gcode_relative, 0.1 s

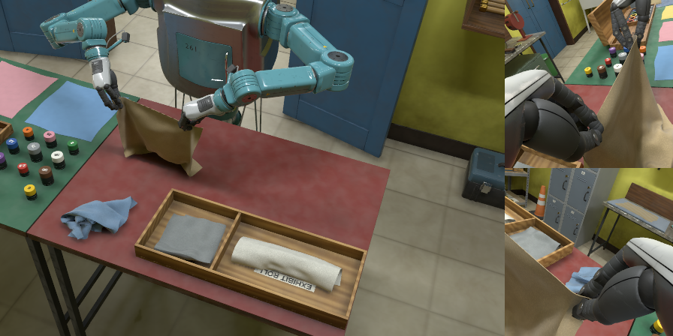R 525 -105 981, -2 40 -91, 96 26 10, 0, tips 14 39 125, 19 49 125, 5 49 126. L 525 125 990, -25 -31 -92, -67 74 -7, 0, tips 15 -46 121, 21 -53 124, 4 -55 124. Base. Camera 1621 640 2025, -68 -20 -70, -34 94 6

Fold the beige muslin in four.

T1 G91 G1 X7.4 Y-0.3 Z-7.2 A0.3 B-1.0 C0.0 S0.1
T2 G91 G1 X7.2 Y-0.4 Z-7.2 A0.3 B-1.0 C0.0 S0.0
